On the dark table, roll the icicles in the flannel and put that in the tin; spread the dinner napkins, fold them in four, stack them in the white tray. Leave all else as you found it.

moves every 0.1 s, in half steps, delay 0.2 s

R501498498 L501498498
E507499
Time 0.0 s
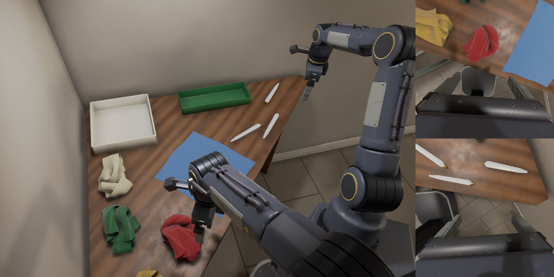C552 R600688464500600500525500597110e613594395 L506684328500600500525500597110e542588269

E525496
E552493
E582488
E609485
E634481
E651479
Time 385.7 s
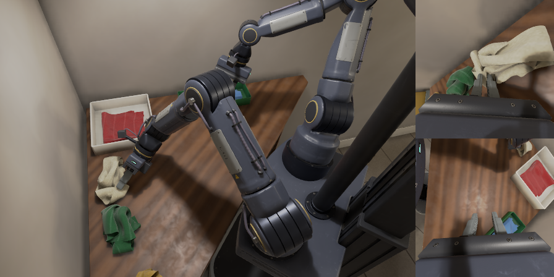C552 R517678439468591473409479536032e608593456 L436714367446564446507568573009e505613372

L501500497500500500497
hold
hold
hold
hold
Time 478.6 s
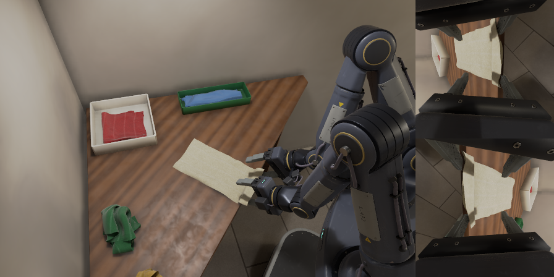C552 R547710386431568525436427523076e599598401 L537710363444568546552573456074e571592327

L497510502e495512516
L495508503e492512511
L493510504e491512508
L493508504
L493508504
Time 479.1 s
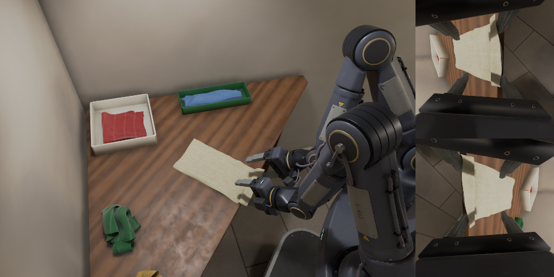C552 R547710386431568525436427523076e598598401 L536712364444568547552573456074e570594329

L493506504
L493502504
L495496503e490500490
L496494500
hold
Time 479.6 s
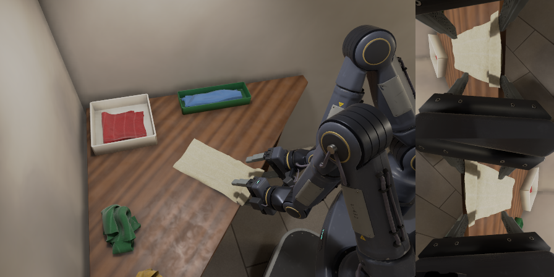C552 R547710386431568525436427523076e598598401 L534714365444568546553573456074e567596330

hold
L502498499
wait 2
R505504497 L509500495
R510510494 L516500491
R512512493 L517500490
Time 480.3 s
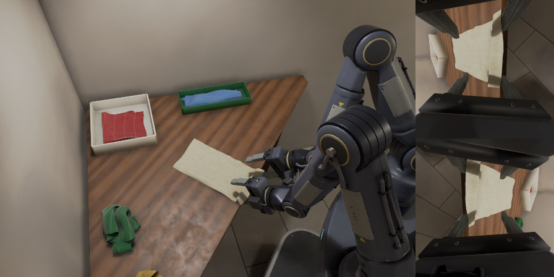C552 R547710386431568525436427523076e598599401 L534713365444568546552573456074e567595329

R512512493 L517500490
R512512493 L517504490
R514512492 L517506490
R514512492 L516508491
R512514493 L514510492
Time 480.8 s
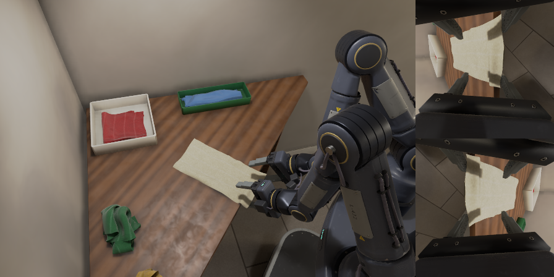C552 R550713384431568525436427523076e595602401 L538714363444568546553573456074e567596330

R510516494 L512514493
R510516494 L510516494
R509516495 L507516496
R507514496 L505514497
R505508497 L503508498e501512513
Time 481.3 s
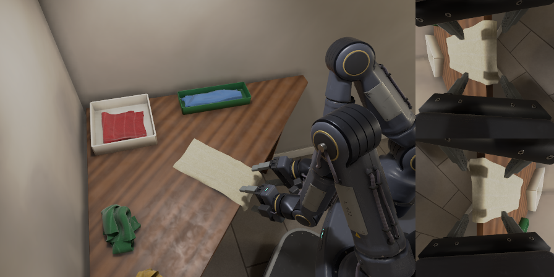C552 R553718383431568525436427523076e590606400 L541718361444568546553573456074e566599334

hold
hold
hold
hold
hold
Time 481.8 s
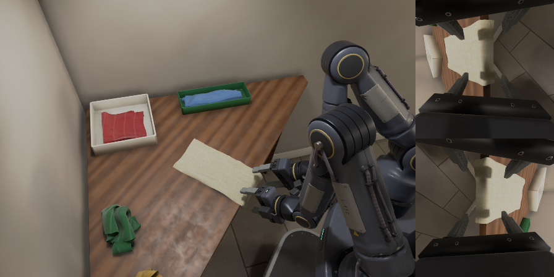C552 R553719382431568525436427523076e588609400 L541719361444568547552573456074e566602336

hold
L500498500
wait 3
R498504501500500500508 L498508501501500502510
R495508503 L495516503
R491510505 L490520506
R490508506 L485518506
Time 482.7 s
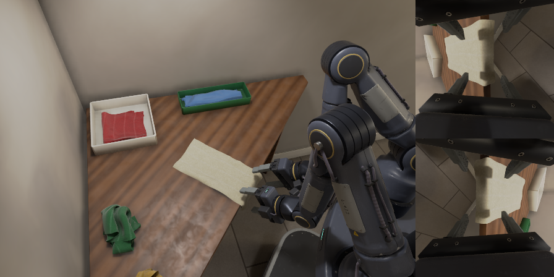C552 R553720383431568525436427523076e588610401 L541721361443568547552573456074e565604338

R488506507 L483514507
R483506507 L481510511
R482504508 L479506512
R481500511 L479502512e495500496
R481498511 L481500511e498498497
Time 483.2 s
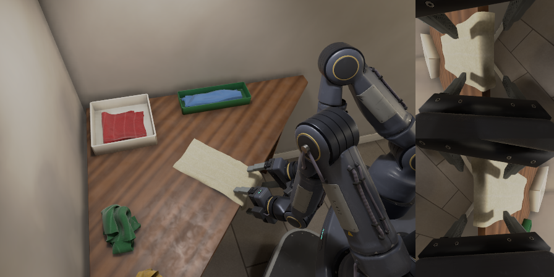C552 R549722384431568525436427523084e587611402 L536725364443568547552573456084e561607339

R484496509 L483498510e495498496
R491496505 L489498504e495498496
Le499498498
hold
hold
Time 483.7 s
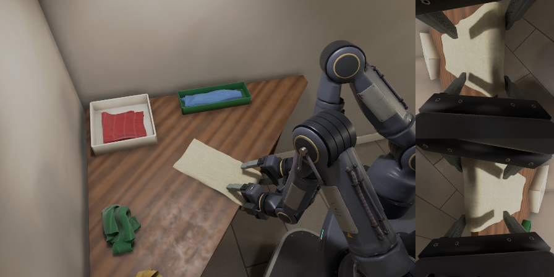C552 R545722387431568525436427523084e588611403 L531725366443568547552573456084e560607338

hold
R505496497 L507496496
R510494494 L512492493
R511490491 L514490492
R508490493 L514490492
R507490496 L512488493
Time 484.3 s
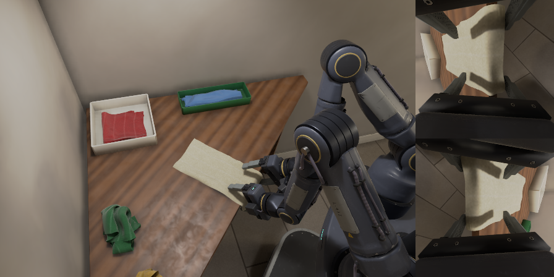C552 R546722386431568525436427523084e589610403 L533724366443568547552573456084e561607337

R509490495 L510486494
R507488496 L510484494
R505486497 L509484495
R505488497e508486493 L507482496
R503488498e507488492 L507482496
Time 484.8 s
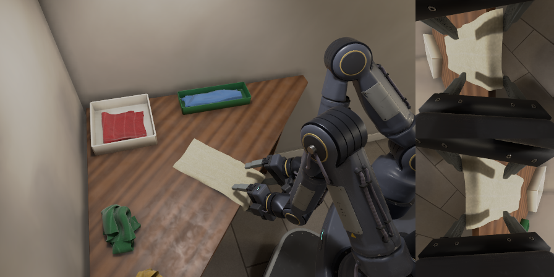C552 R548719385431568525436427523084e590608402 L536721364443568547552573456084e563604336

R502486499 L505482497
R502488499 L502482499
R503488498 L502484499
R502488499 L500484500
R502492499 L502488499
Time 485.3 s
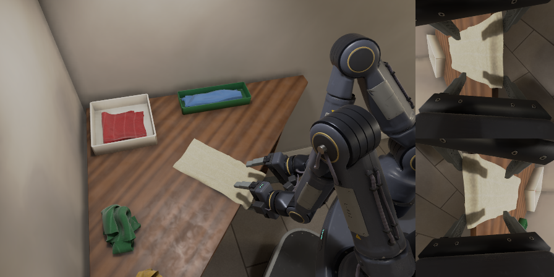C552 R548715385431568525436427523084e593604401 L537716364443568547552573456084e566598332

Le506496499
hold
hold
hold
R499498498500500500496 L500500500502500499496
hold
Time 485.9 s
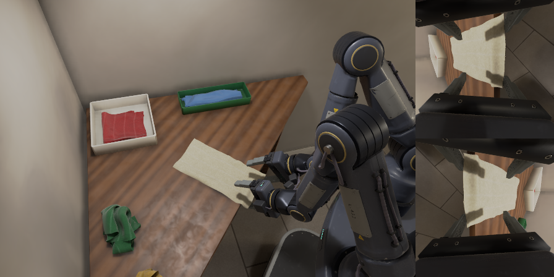C552 R548715385431568525436427523084e594603401 L537715364443568547552573456084e567597331

R502500499
hold
R502500499500500500496 L502500499500500500496
R502498499
R502498499500500500496 L501498497500500500496
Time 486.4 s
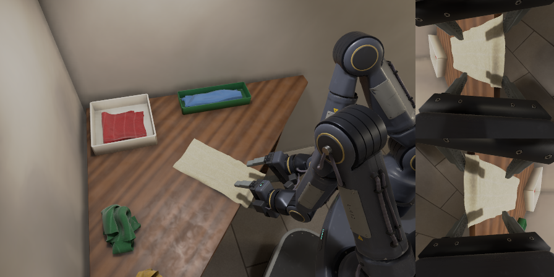C552 R548715385431568524436427523076e594603401 L537715364444568547552573457076e566597331

hold
R502498499500500500496 L502498499500498500496
L502500499
R502500499500500500496 L502500499498500501496
hold
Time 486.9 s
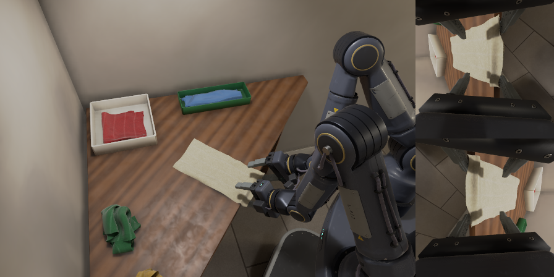C552 R548714385431568524436427523068e594603401 L537715364443568547553573457068e566597331

R502498499501500502496 L500498500500500500496
hold
R501498497500500500496 L502498499500500500496
hold
R500498500500500500496 L502498499500500500496
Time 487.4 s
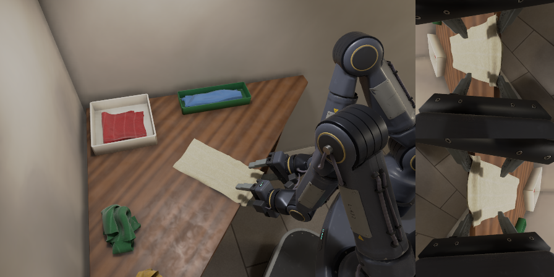C552 R549715385431568525436427523056e594603401 L536715364443568546553573457056e567597331

hold
R502500499500500500496 L502498499501500502496
R502500499
R502498499500500500496 L502500499500502500496
hold
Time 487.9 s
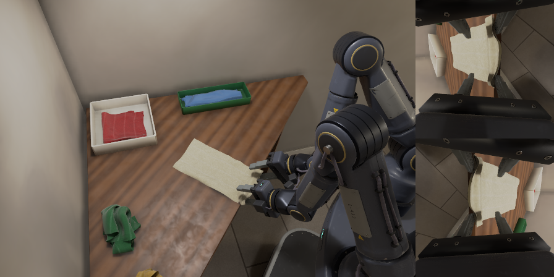C552 R548715385431568524436427523048e594603401 L537715364443568546552574457048e567597331

R502500499500500500496 L500498500500500500496
hold
R500498500500500500496 L502500499500500500496
hold
R502498499501500502496 L502498499500500500496
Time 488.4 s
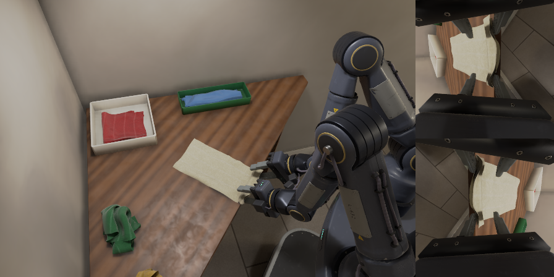C552 R548715385431568524436427523036e594603401 L537715364444568547552573456036e566597331

hold
R502500499500500500496 L502498499500500500496
hold
R502498499500500500496 L502500499500500500496
hold
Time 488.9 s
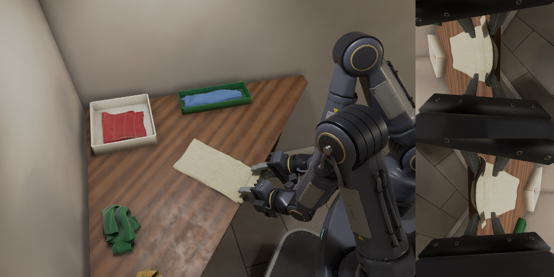C552 R548715385431568524436427523028e594603401 L537715364444568547552573456028e566597331

R502498499500500500496 L500498500500500500496
hold
R500500500500500500496 L501498497501500502496
hold
R502498499500500500496 L502500499500500500496
